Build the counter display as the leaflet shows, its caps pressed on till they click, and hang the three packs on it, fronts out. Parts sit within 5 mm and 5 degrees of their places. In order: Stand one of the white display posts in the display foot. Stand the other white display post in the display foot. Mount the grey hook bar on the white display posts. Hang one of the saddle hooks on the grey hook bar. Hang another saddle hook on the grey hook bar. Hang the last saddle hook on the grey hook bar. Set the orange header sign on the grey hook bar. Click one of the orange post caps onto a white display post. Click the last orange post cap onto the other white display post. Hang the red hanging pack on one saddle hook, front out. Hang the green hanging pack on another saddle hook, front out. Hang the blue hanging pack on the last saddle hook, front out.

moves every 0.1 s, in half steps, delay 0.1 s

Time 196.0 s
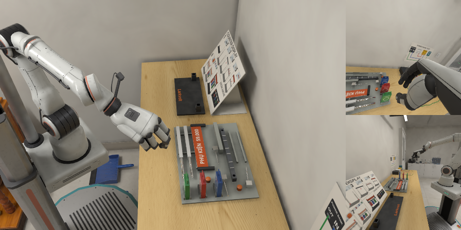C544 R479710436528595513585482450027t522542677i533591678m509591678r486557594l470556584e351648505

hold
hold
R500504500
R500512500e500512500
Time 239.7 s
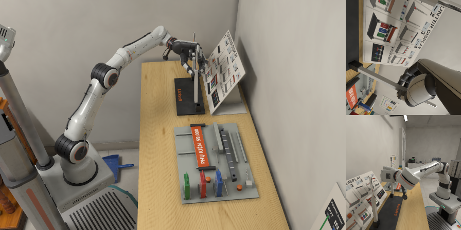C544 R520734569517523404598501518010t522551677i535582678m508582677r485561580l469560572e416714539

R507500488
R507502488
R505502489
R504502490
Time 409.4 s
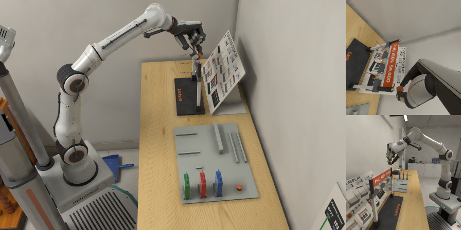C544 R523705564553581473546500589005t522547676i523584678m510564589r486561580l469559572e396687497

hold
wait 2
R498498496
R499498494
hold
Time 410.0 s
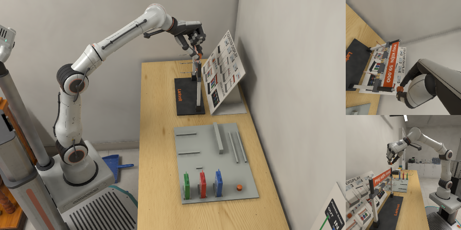C544 R523705564553581473546499589005t522547676i523584678m510564589r486561580l469559572e396687497

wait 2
R499500497
R499504494
R500508493
R500508496
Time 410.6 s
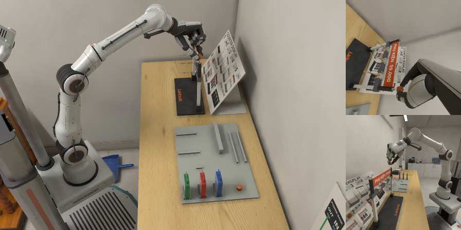C544 R523706563553581473546499589005t522547676i523584678m510564589r486561580l469559572e396687496

R499510497
R499510497
R499508497
R498508499
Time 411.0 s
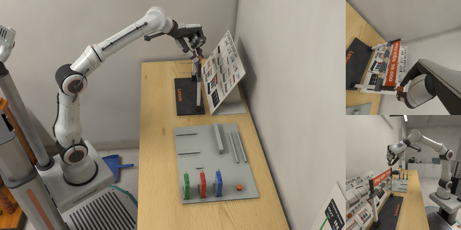C544 R523708563553581473546499589005t522547676i523584678m510564589r486561580l469559572e395687496

R497510498t505529489i504473489
R497508498
R499506497
R499508497
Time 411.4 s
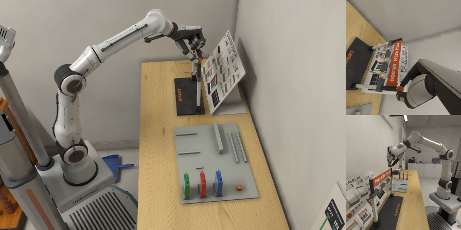C544 R523710563553581473546499589005t523548676i522584678m510564589r486561580l469559572e394686495

R499510497
R498508499
R498510499
R498514499
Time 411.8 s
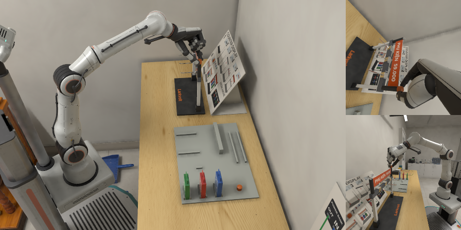C544 R523712563553580473546499589005t522548676i522584678m510564589r486561580l469559572e393686495

R498518499
R500522500
R501524498
hold
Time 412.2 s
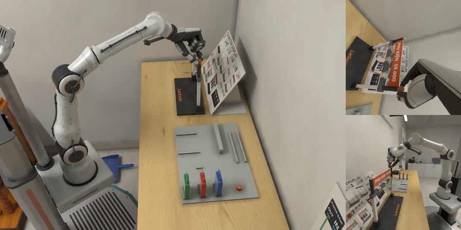C544 R523712563554580474546499589004t521548676i522584678m510564589r486561580l469559572e393686495

R503522499t504527490i505471488
hold
hold
R501512498
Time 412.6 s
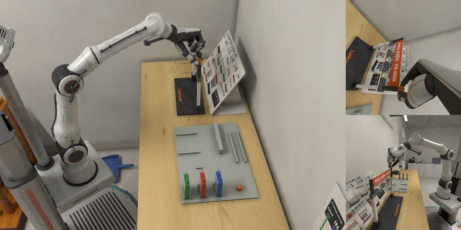C544 R523713563554580474546498589004t519549676i522584678m510564589r486561580l469559572e392686494

R500504500499500502500
R498496499500500500500
R498490499501500498500
hold
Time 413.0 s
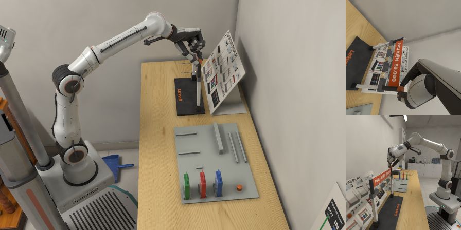C544 R522712563554580474546498589005t521548676i522584678m510564589r486561580l469559572e392686494

hold
hold
Rt501514496i502485495
Rt499500500i500499500
Rt500499500i500501500
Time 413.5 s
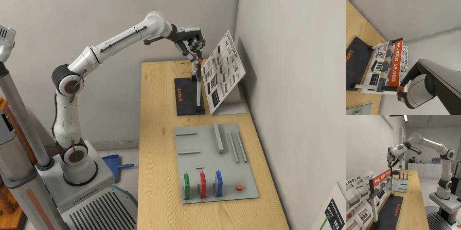C544 R523712563554580474546498589006t521547676i522584678m510564589r486561580l469559572e392686494

Rt500499500i500502500
Rt500499499i500502499
Rt500498500i499502500
Rt500493500i499508500m500498506r500497504l500498504
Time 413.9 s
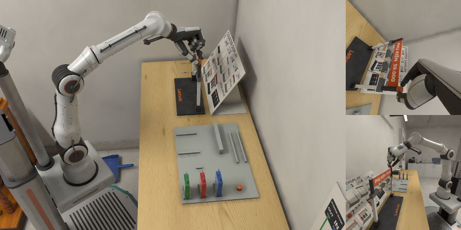C544 R523711563554580474546498589009t521545676i522588678m510564589r486561580l469559572e392686494

Rm500499506r500496505
Rm499499511r500497509l501498508
Rm499500506r500499507l501499506
Rm499501505r500500506
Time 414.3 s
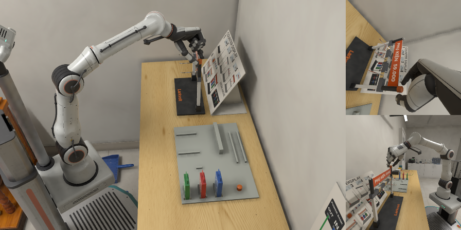C544 R523711563554580474546498589019t521539676i521596678m509562599r486557589l469556580e392686494

Rm500500503r500500503l500500502
Rm500500503r500500503l500500502
Rm500500503
Rm500500503r500500502l501500502
R498484496l501499501
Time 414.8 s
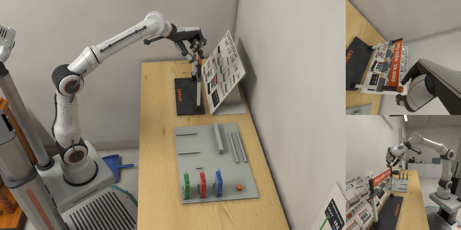C544 R523711563554580474546498589019t521538676i521596678m509562604r486557593l469556584e392686494

R498460496m500500502l501499501
R508450484502504504500
R525460459507510511500
R542482432513516517500
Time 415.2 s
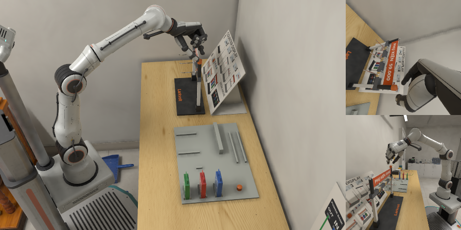C544 R524704561552581474548498588019t521538676i521596678m509562605r486557594l470555585e395687496

R549506413515518521500
R549524406516520524500
R549532403516522524500
R543536404517520522500
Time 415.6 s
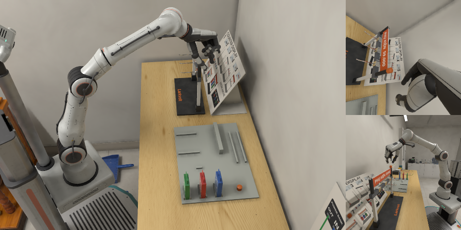C544 R533707542534591478560497580019t521538676i521596678m509562605r486557594l470555585e405689496

R537538406517518522500
R535542406518518521500
R536548405520520522500
R532550402521520520500
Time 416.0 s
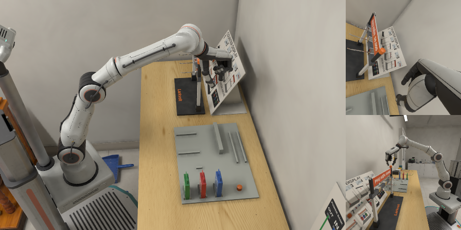C544 R541716522516598488571497570019t521538676i521596678m509562605r486557594l470555585e415693491

R529552405521518520500
R526552408520518517500
R528556406522520518500
R525556407523520516500
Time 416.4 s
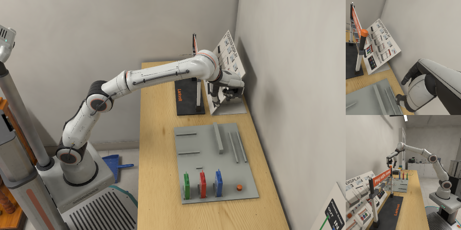C544 R547728503500600503581498559019t521538676i521596678m509562605r486557594l470555585e424698483

R523558406524520515500
R520556407524522515500
R520558407525522513500
R521560405525522513500
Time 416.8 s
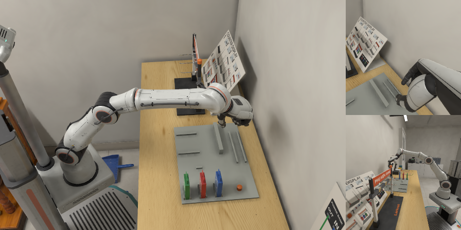C544 R552741483490597522589498545019t521538676i521596678m509562605r486557594l470555585e431704473

R520558407524524510500
R518556407524524508500
R515554408524524508500
R514558405524524508500
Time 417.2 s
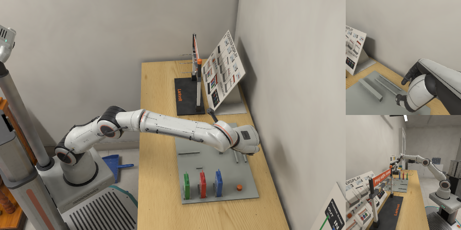C544 R557755461489589545596499526019t521538676i521596678m509562605r486557594l470555585e438714459

R510558408523522505500
R508558411521522504500
R506560419520520503500
R503554443515516502500
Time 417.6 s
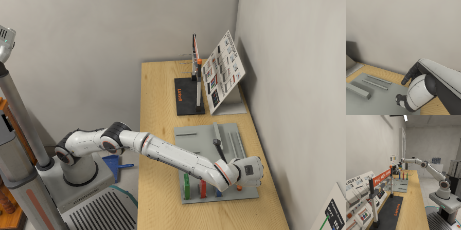C544 R559768443494579561599500511019t521538676i521596678m509562605r486557594l470555585e441723448

R501544465509510501500
R500528486
hold
R499500502
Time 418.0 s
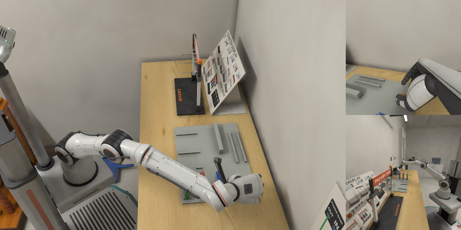C544 R560775438496576564600500506019t521538676i521596678m509562605r486557594l470555585e441726445

hold
hold
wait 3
R496496502
R497496505
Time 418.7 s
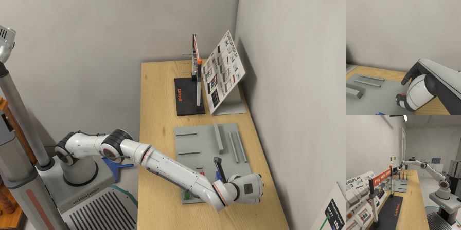C544 R560775438496577564600500506019t521538676i521596678m509562605r486557594l470555585e441726445

hold
hold
hold
R498520499
